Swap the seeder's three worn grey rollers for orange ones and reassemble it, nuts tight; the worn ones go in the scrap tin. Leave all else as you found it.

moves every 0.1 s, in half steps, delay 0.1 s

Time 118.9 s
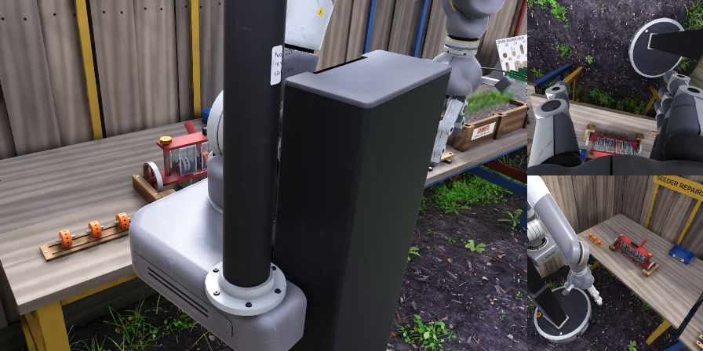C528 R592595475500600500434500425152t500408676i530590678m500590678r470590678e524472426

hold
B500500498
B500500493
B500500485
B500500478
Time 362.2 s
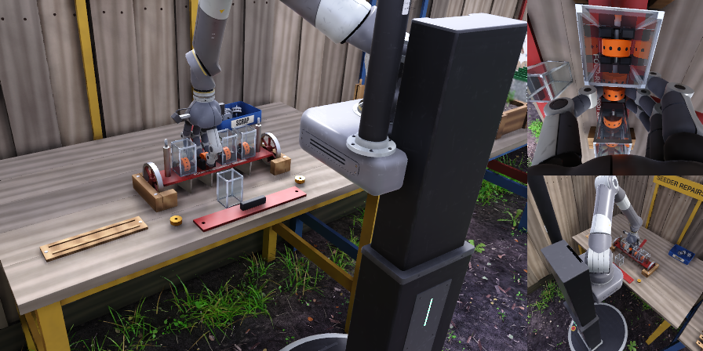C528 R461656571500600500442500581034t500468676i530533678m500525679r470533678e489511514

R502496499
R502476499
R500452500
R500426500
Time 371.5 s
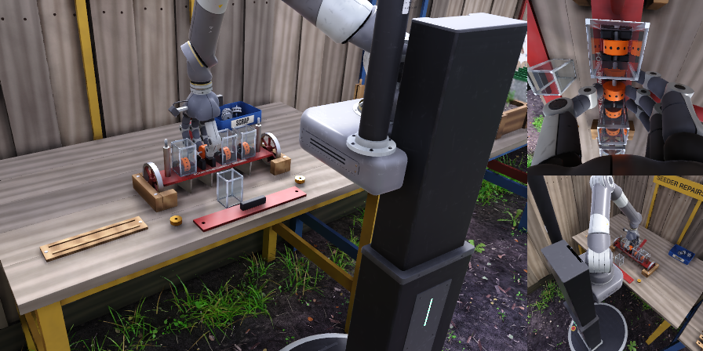C528 R461650571503600502442500582034t500469675i530533678m500525679r470532678e489509508

R498526501e492514509
R500522500
R501514497
R499504498
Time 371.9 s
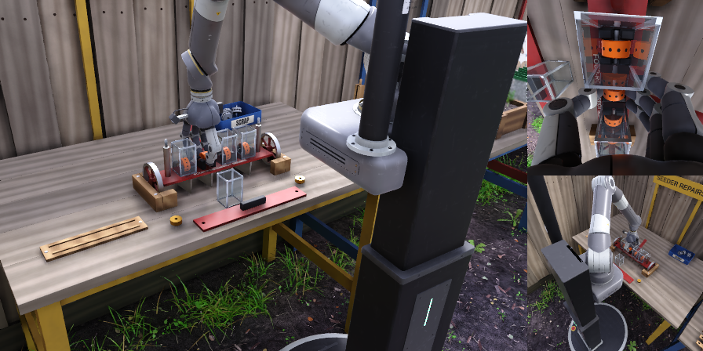C528 R461656571503600502442500582034t500469675i530533678m500526679r470532678e487512510

hold
hold
Rt500501500m500499500
Rt500501500m500499500
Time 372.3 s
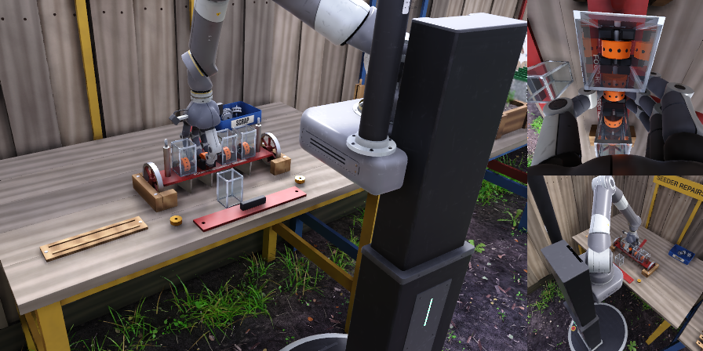C528 R461656571503600502442500582034t500469675i530533678m500526679r470532678e487512511

Rt500499500i500502500m500501500r500502500
R500496500t500497500i500503500m500502500r500503500
R500476500t500496500i500505500m500503500r500505500
R500452500t500492500i500508500m500511499r500508500
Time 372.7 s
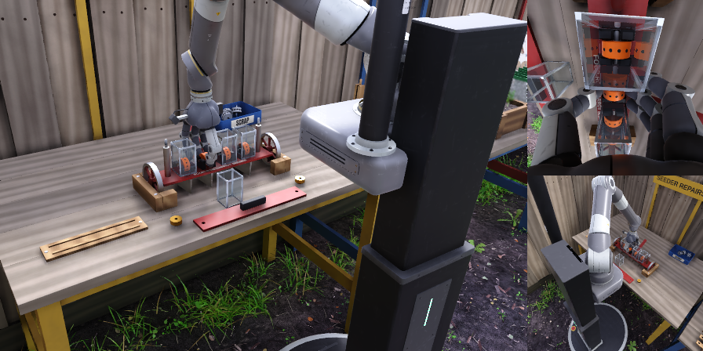C528 R461655571503600502442500582039t500466676i530535678m500528679r470535678e487512511

R502430499t500493500i500505500m500512499r500505500
R503420498i500502500m500509499r500502500
R510428490t500497500
R519444478m500501500
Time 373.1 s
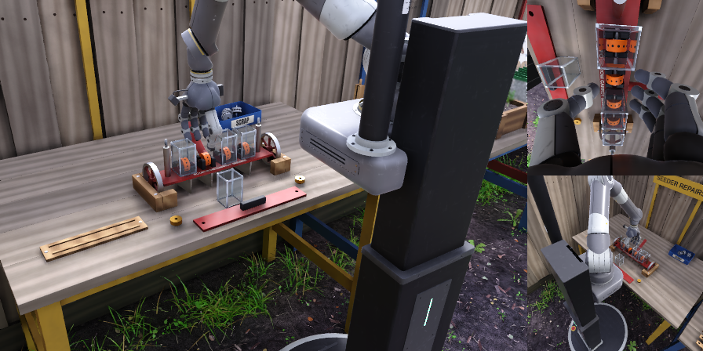C528 R461640570502600502442500582056t500460676i530540678m500539678r470540678e492503507

R532468459
R543486441e529468458
R553500427
R559506421
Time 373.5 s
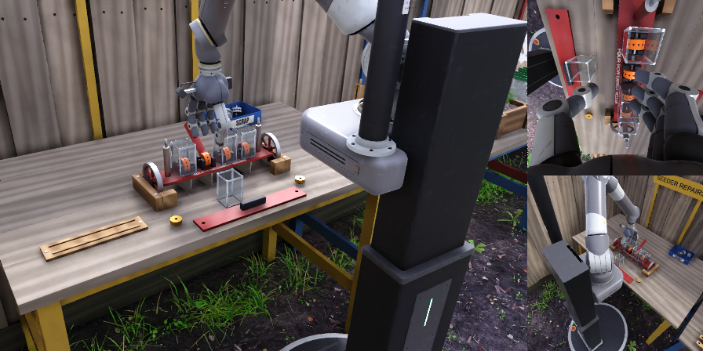C528 R469634560502600502442500582058t500459676i530540678m500540678r470540678e500494500

R555514427
R545522442
R530538460498498501500
R518550476497498502500
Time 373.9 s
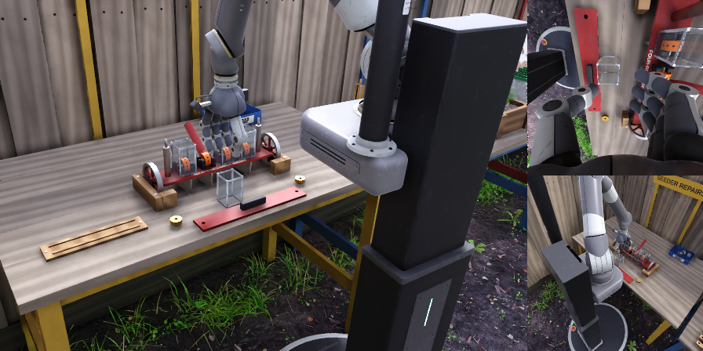C528 R480637545502600502442499582058t500459676i530540678m500540678r470540678e506488493

R511550491497498502500
R503542498497498502500
R502524499
hold
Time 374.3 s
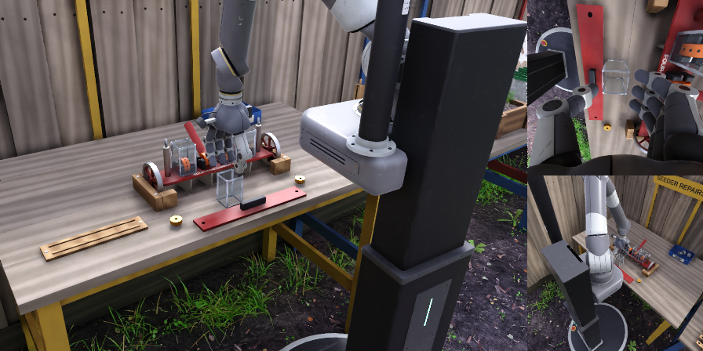C528 R482648543501600500441501581058t500459676i530540678m500540678r470540678e502492499

hold
R500514500501500502500t500496500i500503500m500504500r500504500
R498530501e481518515
R498538501t500496500i500503500m500503500e476524518
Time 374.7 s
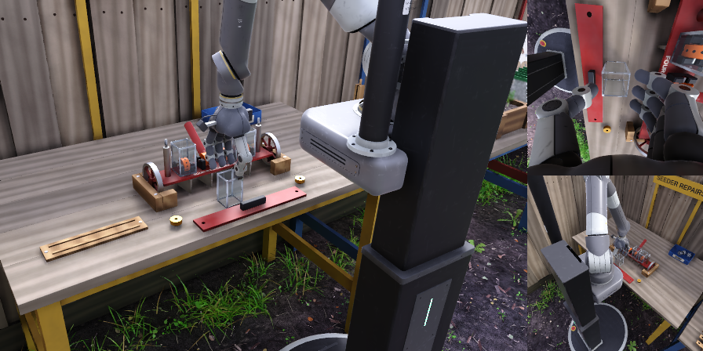C528 R482650543500600500441500581061t500457676i530541678m500542678r470541678e502492501

R498538501e479524523
R501532502e485520522
R500522500e489514518
R500512500e494506510
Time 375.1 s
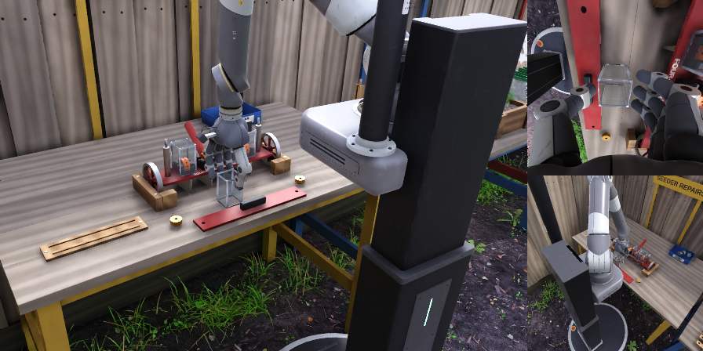C528 R481658543500600500441500581065t500455676i530543678m500543678r470543678e497498505

Re500502504
hold
hold
Rt500504500i500496500m500496500r500496500
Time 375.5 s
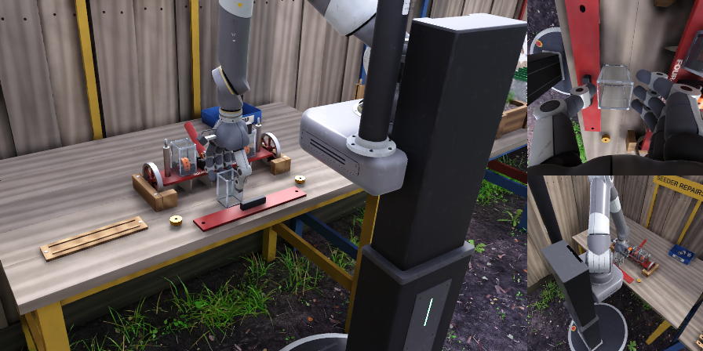C528 R481659543500600500441500581065t500455676i530543678m500543678r470543678e496499507

Rt500512500i500489500m500488500r500488500
Rt500503500i500498500m500498500r500498500
R500500500500498500500t500502500i500498500m500498500r500498500
Rt500505500i500495500m500495500r500495500
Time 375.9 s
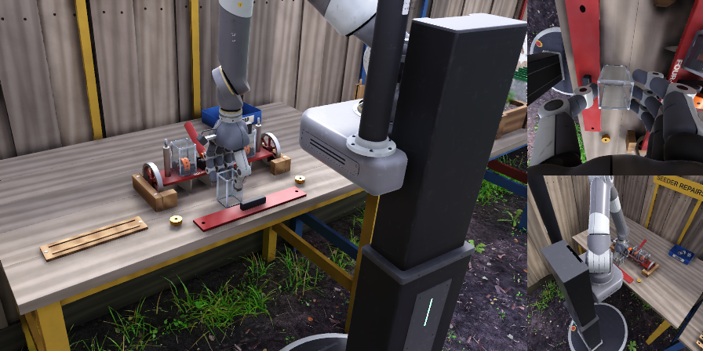C528 R481659543500600500441500581054t500460676i530538678m500537678r470537678e496499507

Rt500505500i500495500m500495500r500495500
Rt500505500i500495500m500495500r500495500
Rt500503499i500499499m500498499r500500499
Rt500508498i500497499m500496499r500498499
Rt500512497i500495499m500494499r500496499
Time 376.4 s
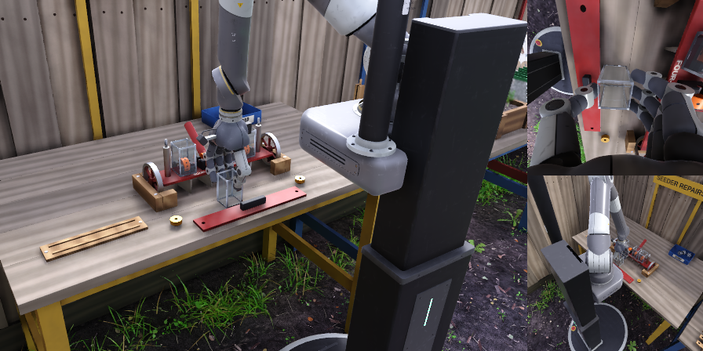C528 R481659543500600500440500580049t500462676i530534678m500535678r470534678e496499507

R500496500m500494499r500495499
R502476499t500512497i500494499m500492498r500494499
R502452499
R500426500r500494499
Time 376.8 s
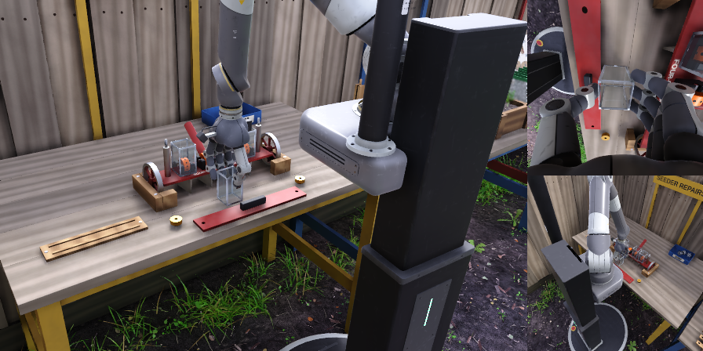C528 R481655543500600500440500580048t500464676i530534678m500535678r470534678e497497505

R499410503i500494499
R495410507
R491418517e540466466
R478436533
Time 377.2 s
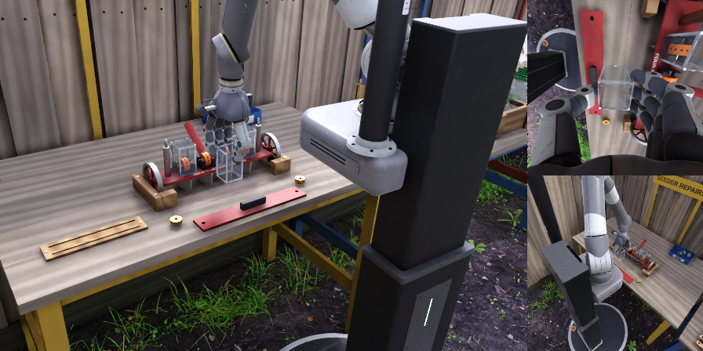C528 R481636544499600500440499580048t500464676i530534678m500534678r470534678e508487497

R463458548499502498500
R451480567
R444494580
R445498577
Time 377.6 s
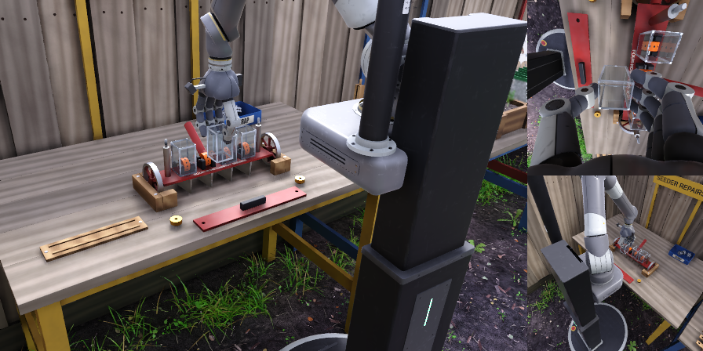C528 R472629556500600500441500581048t500464676i530534678m500534678r470534678e508486497

R451500567e462538531
R463504548501502502500
R475510533
R487520517
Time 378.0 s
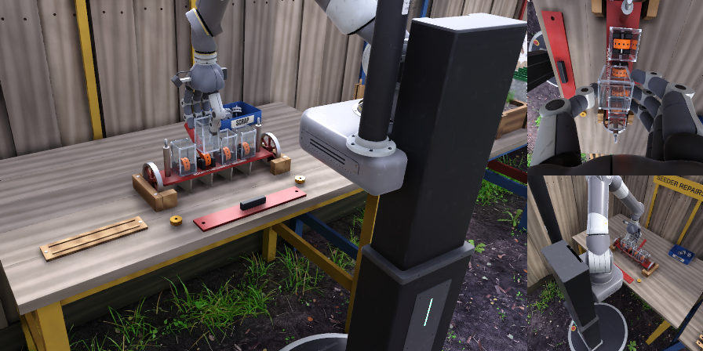C528 R462629569500600499442501581048t500464676i530534678m500534678r470534678e500495504

R495528507
R501520502
R500506500
hold
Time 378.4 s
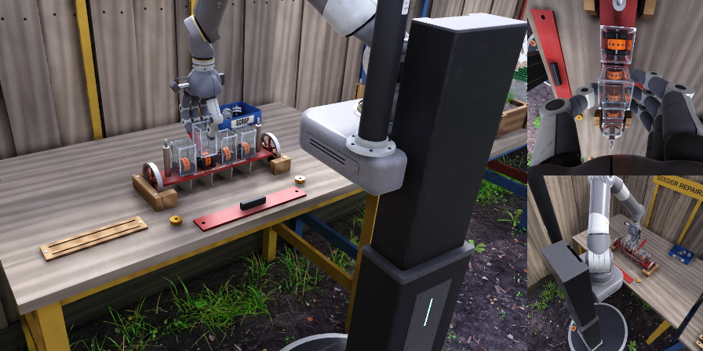C528 R461634571500600500442500581048t500464676i530534678m500534678r470534678e497498507

hold
hold
R500500500503498501500
R501504497
R501508497
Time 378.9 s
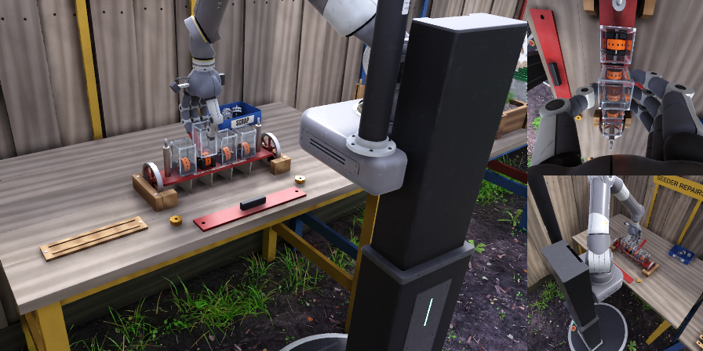C528 R461634571500600501441499581048t500464676i530534678m500534678r470534678e497498506

R500510500
R501510502
R501510502
R500510500
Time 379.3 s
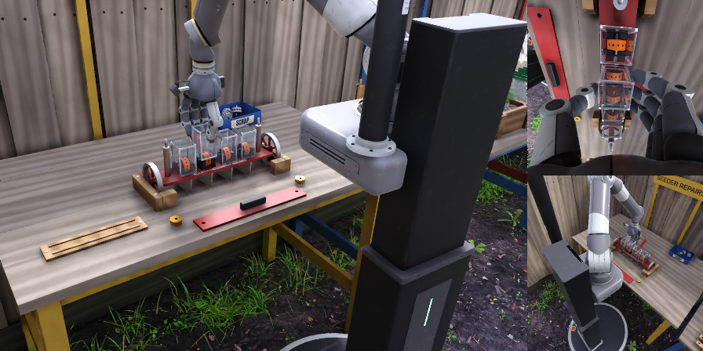C528 R461636571500600501441499581048t500464676i530534678m500534678r470534678e496499507

R499512498
R499512498
R500510500
R501510502
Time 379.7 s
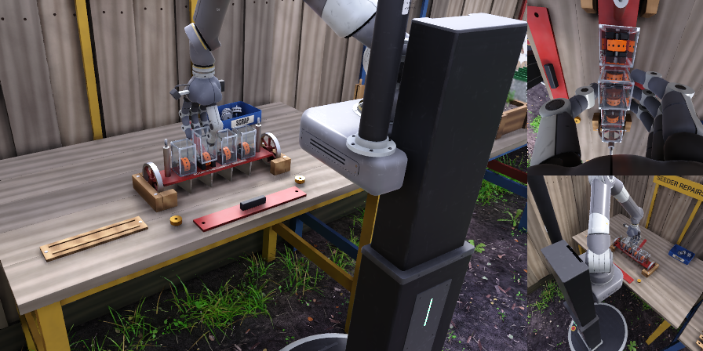C528 R461639570500600501441499581048t500464676i530534678m500534678r470534678e495500508

R503510501
R502510499
R500510500
R500512500
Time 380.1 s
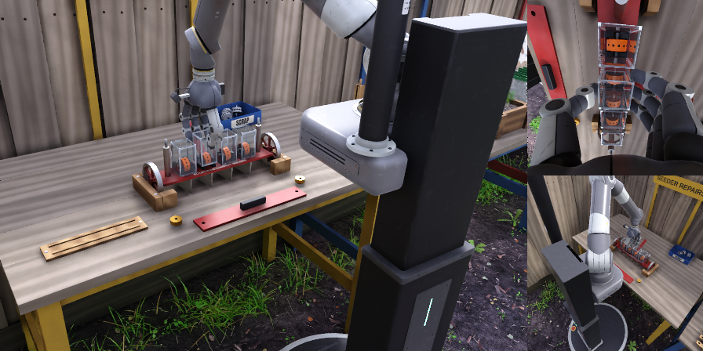C528 R461641571500600501441499581048t500464676i530534678m500534678r470534678e494502508

R500510500
R500510500
R500508500
hold
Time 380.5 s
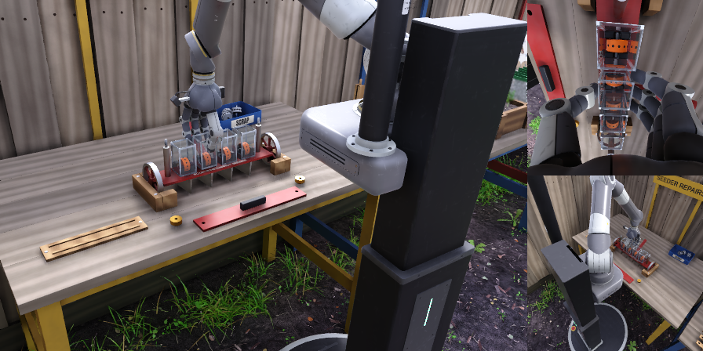C528 R461643571499600501441499581048t500464676i530534678m500534678r470534678e493503509

hold
hold
Rt500506499i500497500m500496500r500497500
Rt500499500i500499500m500499500r500499500
Rt500498500i500501500m500501500r500501500
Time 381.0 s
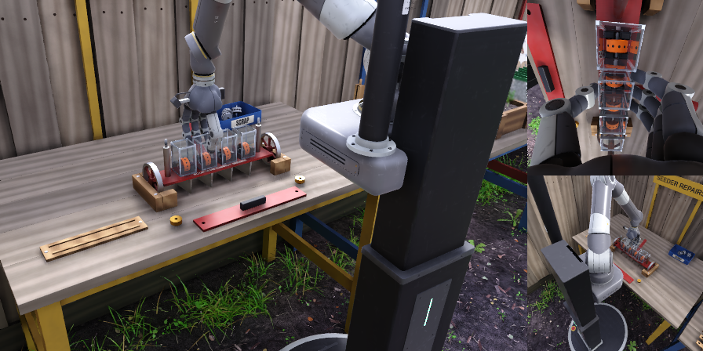C528 R461644571499600501441499581048t500463676i530534678m500535678r470534678e493503509

Rt500497500i500503500m500503500r500503500
Rt500497500i500504500m500504500r500504500
Rt500493500i500508500m500507500r500508500
hold
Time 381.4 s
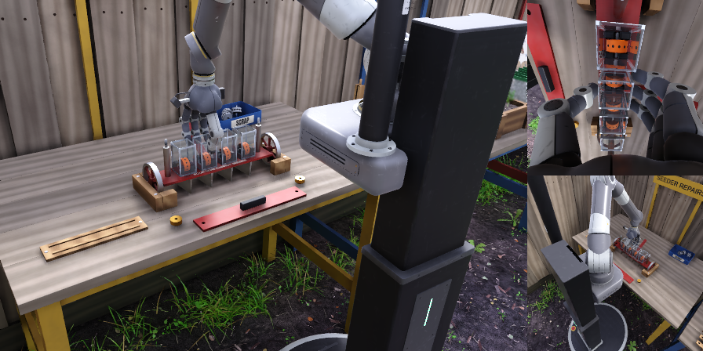C528 R461644571499600501441499581055t500460676i530537678m500538678r470537678e493503509

hold
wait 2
Rr500501500
hold
R500486500
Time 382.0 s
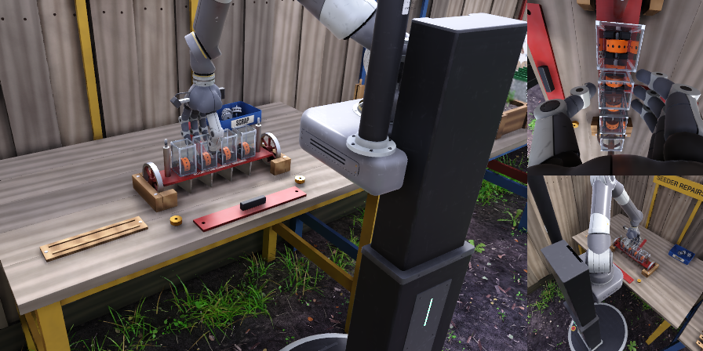C528 R461644571499600501441499581065t500455676i530543678m500543678r470543678e493503509

R500466500e510484485
R503454498e515478482
R507454496
R514468488
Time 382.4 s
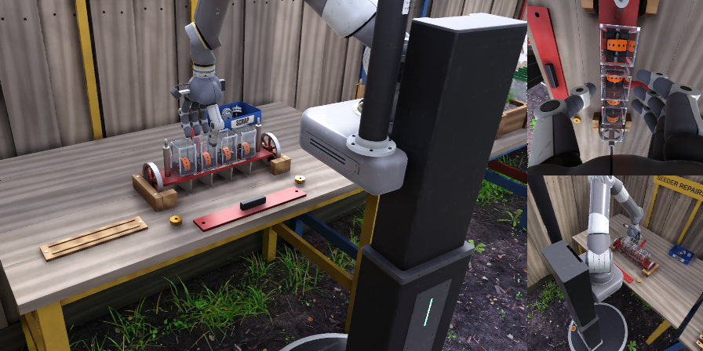C528 R462637570499600501441499581065t500455676i530543678m500543678r470543678e495500507

R528484477
R545496461
R560502448
R573506438
